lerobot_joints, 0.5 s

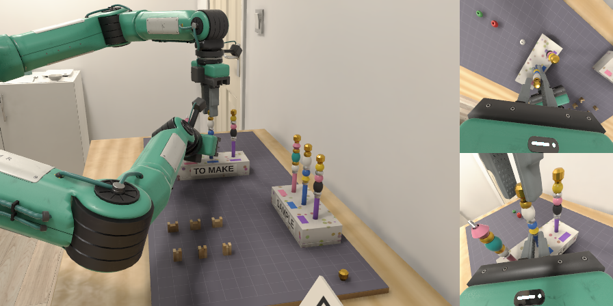R joints 72 21 -85 97 -144 31 -138, 652 140 85, 51 76 -40, 83 -56 -1, 8. L joints 104 30 -95 85 -78 93 -103, 653 143 183, 0 0 -100, 38 -92 0, 23. Torso joints 550. Base. Camera 497 -869 450, 19 92 -35, 98 -20 0
{"right_j1.pos": 72.1, "right_j2.pos": 20.7, "right_j3.pos": -85.3, "right_j4.pos": 97.4, "right_j5.pos": -144.3, "right_j6.pos": 30.8, "right_j7.pos": -138.0, "right_grip.pos": 8, "left_j1.pos": 103.8, "left_j2.pos": 29.8, "left_j3.pos": -95.4, "left_j4.pos": 84.5, "left_j5.pos": -78.4, "left_j6.pos": 92.7, "left_j7.pos": -103.2, "left_grip.pos": 21, "t1.pos": 549.8, "forward.pos": 0.0, "left.pos": 0.0, "turn_left.pos": 0.0}

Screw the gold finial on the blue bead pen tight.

{"right_j1.pos": 72.1, "right_j2.pos": 20.6, "right_j3.pos": -85.3, "right_j4.pos": 97.4, "right_j5.pos": -144.2, "right_j6.pos": 30.8, "right_j7.pos": -138.1, "right_grip.pos": 0, "left_j1.pos": 106.3, "left_j2.pos": 29.6, "left_j3.pos": -99.3, "left_j4.pos": 84.7, "left_j5.pos": -76.1, "left_j6.pos": 90.2, "left_j7.pos": -41.9, "left_grip.pos": 21, "t1.pos": 550.1, "forward.pos": 0.0, "left.pos": 0.0, "turn_left.pos": 0.0}
